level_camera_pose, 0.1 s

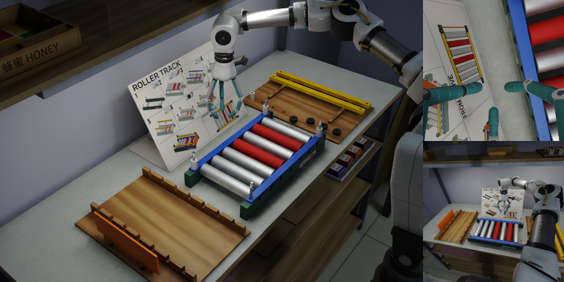R 30 886 1309, -1 100 3, 8 3 -100, 38, tips 0 -26 199, 22 13 199, -22 13 200. Base. Camera 1815, -1 61 79, 100 1 0
R508722577499600503508503400038t500500500i500500500m500500500 B500500500

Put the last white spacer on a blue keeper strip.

R517723595500600505508505400038i499499500m500499500
